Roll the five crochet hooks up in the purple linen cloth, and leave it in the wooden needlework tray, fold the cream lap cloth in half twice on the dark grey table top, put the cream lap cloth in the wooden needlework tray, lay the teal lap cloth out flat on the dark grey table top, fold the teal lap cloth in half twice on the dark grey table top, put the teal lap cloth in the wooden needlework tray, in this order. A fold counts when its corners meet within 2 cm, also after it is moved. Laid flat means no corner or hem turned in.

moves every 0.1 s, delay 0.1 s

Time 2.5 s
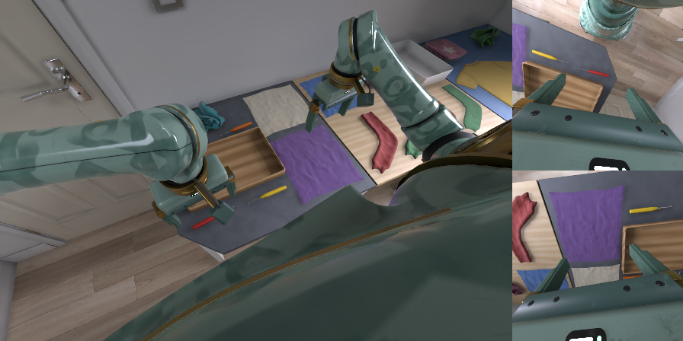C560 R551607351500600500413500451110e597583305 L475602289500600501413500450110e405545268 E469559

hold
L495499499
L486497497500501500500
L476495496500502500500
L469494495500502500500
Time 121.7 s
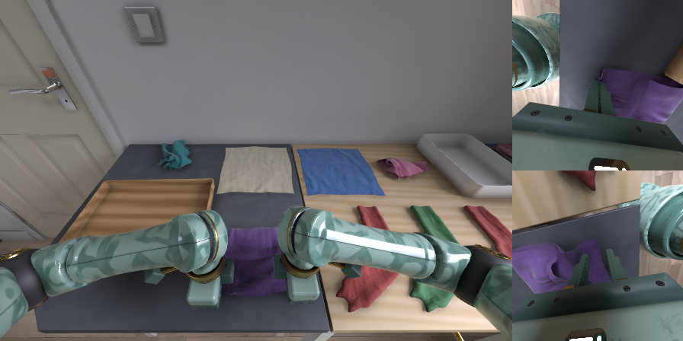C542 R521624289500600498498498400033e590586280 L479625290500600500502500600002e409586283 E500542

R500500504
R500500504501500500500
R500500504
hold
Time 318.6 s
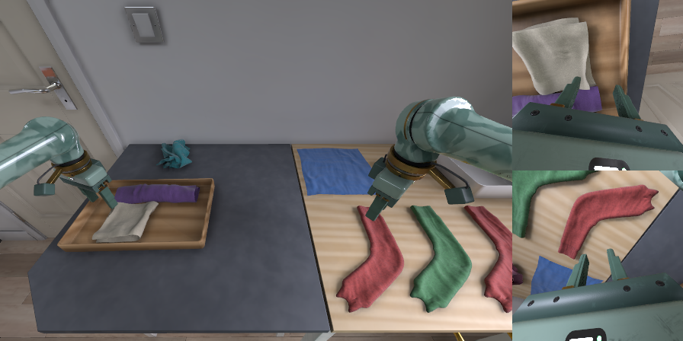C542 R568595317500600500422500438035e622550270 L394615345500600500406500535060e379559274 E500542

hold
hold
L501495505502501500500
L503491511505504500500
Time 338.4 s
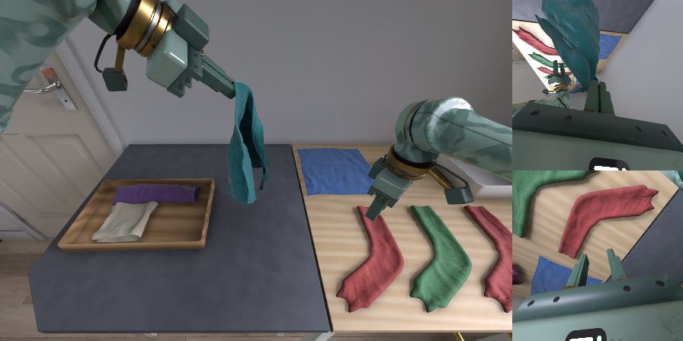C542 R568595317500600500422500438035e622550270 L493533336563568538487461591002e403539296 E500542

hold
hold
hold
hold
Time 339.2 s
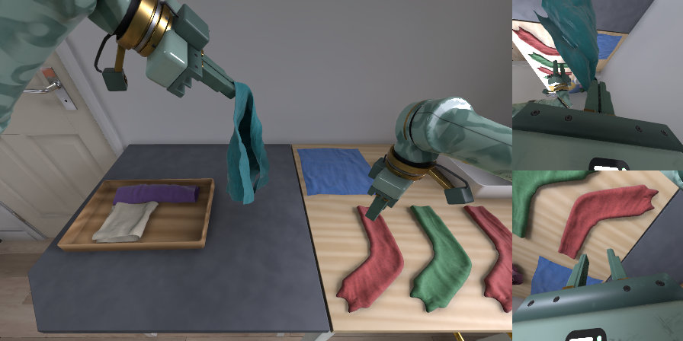C542 R568595317500600500422500438035e622550270 L493533336563568538487461591002e403539296 E500542

hold
hold
hold
hold
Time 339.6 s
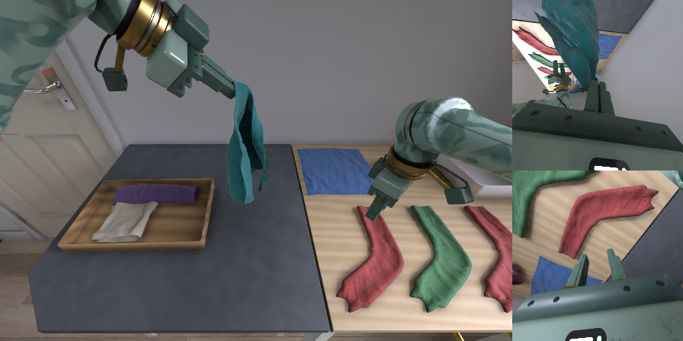C542 R568595317500600500422500438035e622550270 L493533336563568538487461591002e403539296 E500542

hold
hold
hold
hold
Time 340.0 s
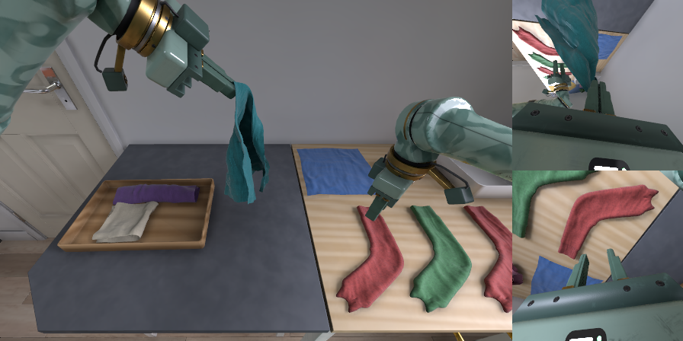C542 R568595317500600500422500438035e622550270 L493533336563568538487461591002e403539296 E500542

hold
hold
hold
hold
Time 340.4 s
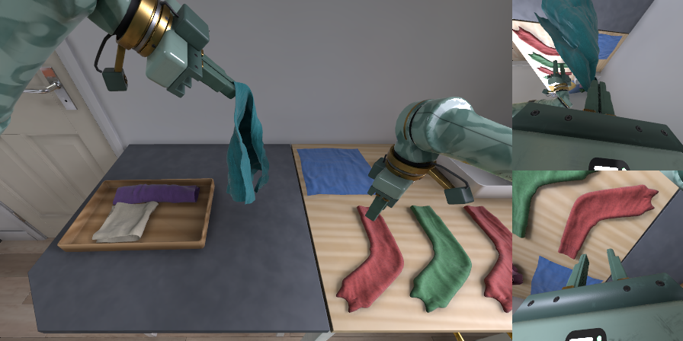C542 R568595317500600500422500438035e622550270 L493533336563568538487461591002e403539296 E500542

hold
hold
hold
hold
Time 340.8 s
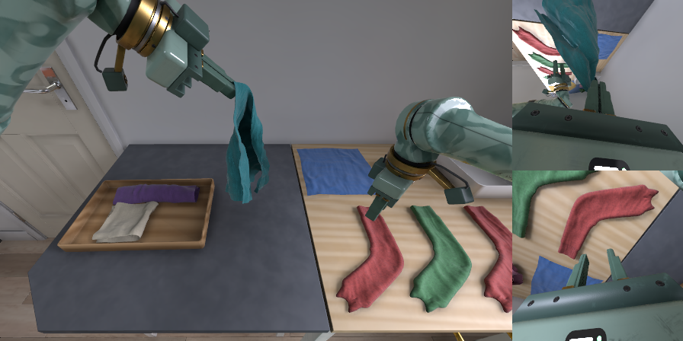C542 R568595317500600500422500438035e622550270 L493533336563568538487461591002e403539296 E500542

hold
hold
hold
hold
hold
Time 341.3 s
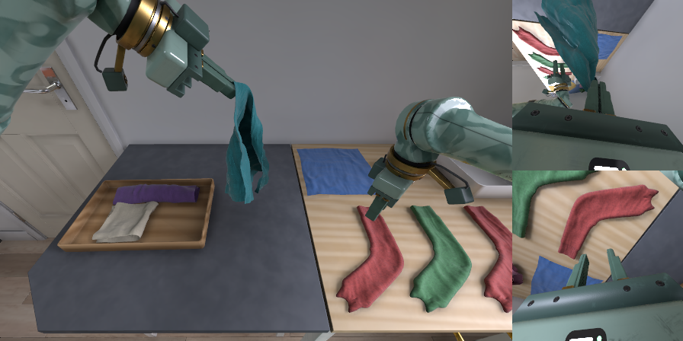C542 R568595317500600500422500438035e622550270 L493533336563568538487461591002e403539296 E500542

hold
hold
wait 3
R497498500502501501500 L501499501500499500500
R494497501504502502500 L501499503500497500500
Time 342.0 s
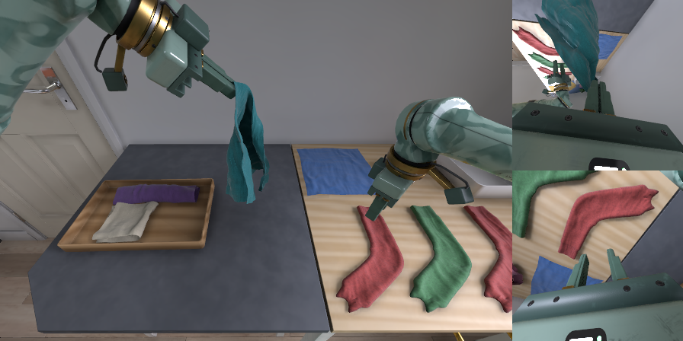C542 R568595317500600500422500438035e622550270 L493533336563568538487461591002e403539296 E500542

R492496501506503503500 L502499505500496501500
R491495502507504504500 L502499507501495500500
R490494503507505505500 L502499508501495500500
R488494503508504505500 L502500508500495500500
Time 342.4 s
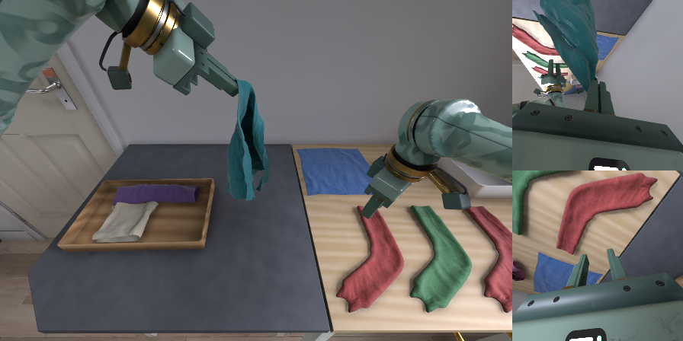C542 R564594318496600508419501441035e623550269 L494532339561568541482461590002e404537296 E500542

R488494502508504505500 L502500508500494500500
R489495502508505505500 L502499508500494500500
R489494502508505505500 L502498508500495500500
R489494503508504505500 L501499508500494500500
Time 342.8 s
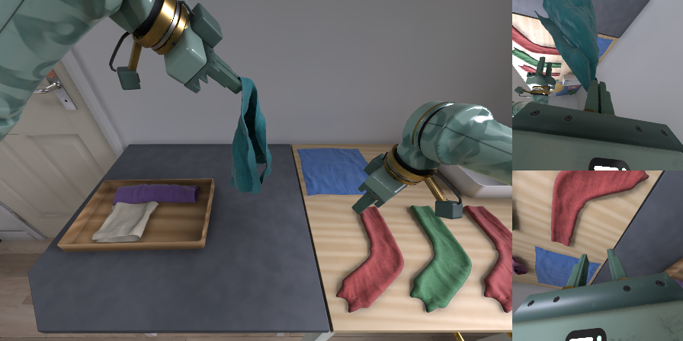C542 R560592319490597520415502447035e624551268 L495533342557568546475461589002e406536297 E500542

R489494503508504504500 L501500508500494500500
R489494502508504504500 L502500508501494500500
R489493502508504505500 L502499508501495500500
R490493503508505505500 L502499508500495500500
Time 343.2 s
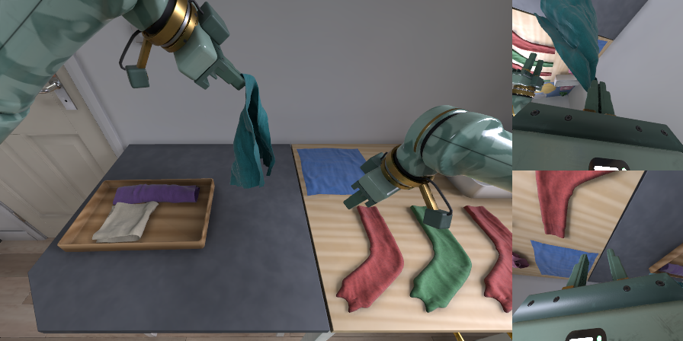C542 R555589320486594532412503453035e624552268 L495533346553568551467461586002e408535298 E500542

R490494503508505505500 L502499508500494500500
R489494502508504505500 L502499508500494500500
R489493502508504505500 L502499508500494500500
R489493502509505504500 L501500508500494500500
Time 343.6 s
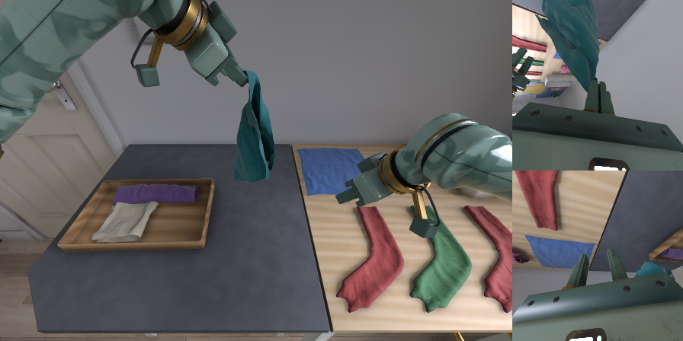C542 R550587322482587546408501461035e623554267 L497532350548568556459461583002e412533299 E500542

R489494502509505504500 L501499508501495500500
R489494503508504504503 L502499507501495500500
R487493503508504504500 L502499507500494500500
R485493503509504504500 L502499508500494500500
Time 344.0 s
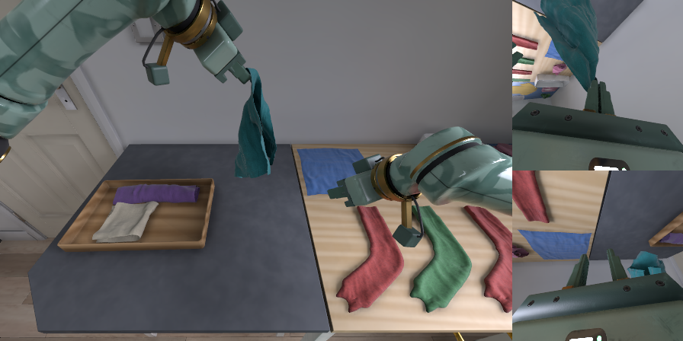C542 R546584323481580556406501467035e622556269 L497532354544568559454460579002e414532300 E500542

R484493504509504503500 L501499508500495500500
R483493504509503502500 L502499508500495500500
R482493504510503502500 L501499507500495500500
R483494504510504503500 L502500506500495500500
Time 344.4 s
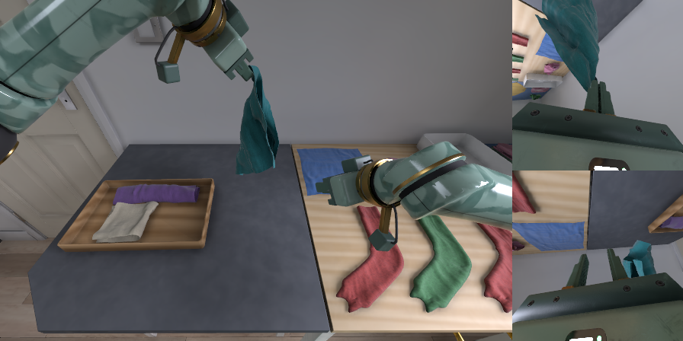C542 R539582325481571568404501472038e618559273 L498532357538568562447461575002e417530301 E500542

R483493504509504503500 L501499505501496500500
R483493504509503502500 L501499504501497500500
R482493504510504502500 L501500504500497500500
R483493503509504502503 L501500504500497500500
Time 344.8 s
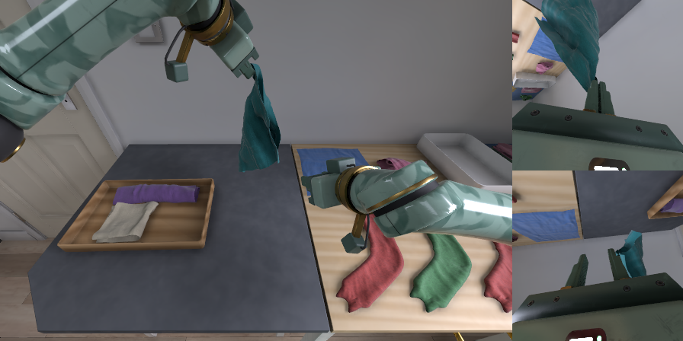C542 R531579328483559579402501478038e608564281 L499532360534568565442461572002e420529301 E500542

R483493503509503502500 L501499503500497500500
R483493504510503502500 L501499503
R484493504509504503500 L501499503500498500500
R485494503509504502500 L500499503500497500500
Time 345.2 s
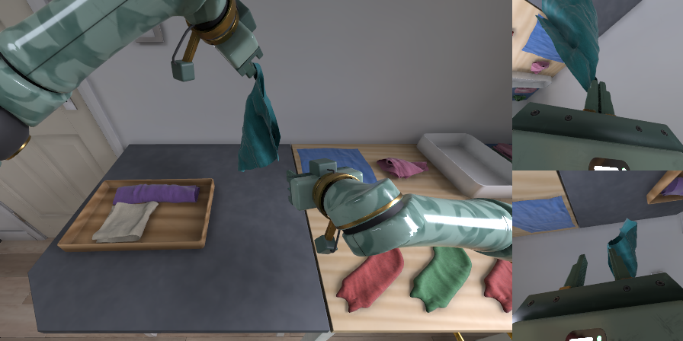C542 R524576330486548586401501483041e601568284 L499533362532568566440461570002e421528302 E500542

R487494502508503502500 L501499502
R490495501506502501500 L501499501500499500500
R495497500
R498499499
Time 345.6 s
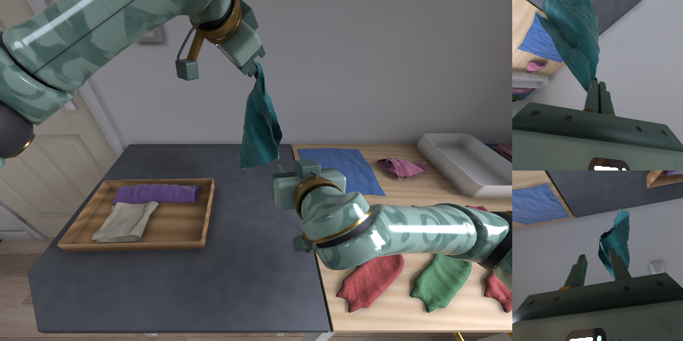C542 R519574331489538592401500488041e594572287 L500532363530568567438461568002e423528302 E500542

hold
hold
hold
hold
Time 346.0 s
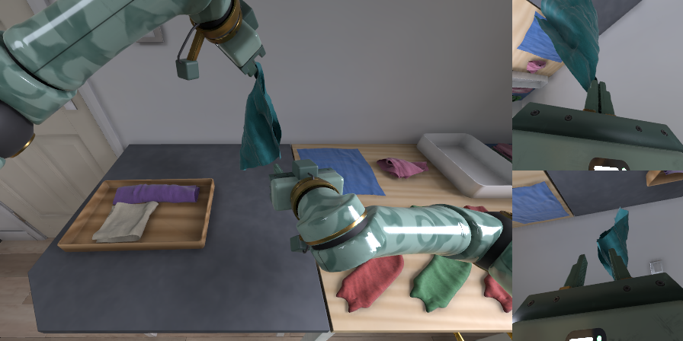C542 R518574331489538592401500488041e593573287 L500532363530568567438461568002e423528302 E500542

hold
hold
hold
hold
